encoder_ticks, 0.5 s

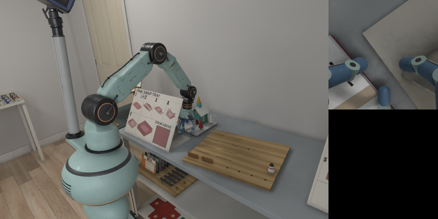R joints -1 51 89 1 47 -118, 494 14 22, -21 1 -98, -47 87 11, 45, tips 0 -31 146, 27 16 147, -23 15 146. Torso joints 306. Base. Camera -400 -899 701, 59 72 -38, 74 -66 -10
2034,2626,3057,2056,2580,703,45,0,-31,146,27,16,147,-23,15,146,306,0,0,2048

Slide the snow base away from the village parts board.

2023,2636,3031,2042,2552,685,57,0,-34,147,28,16,146,-38,17,148,306,0,0,2048
